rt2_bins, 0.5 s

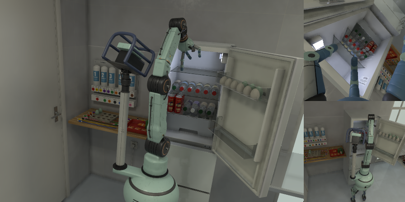R 268 -91 762, 59 -29 -75, -4 92 -38, 100, tips 0 -54 146, 97 56 127, -7 4 146. Base. Camera -1159 -305 925, 91 28 -31, 32 -94 7

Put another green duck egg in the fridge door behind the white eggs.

0 128 128 128 128 128 128 75 128 128 128 128 128 128 128 128 128 118 183 188
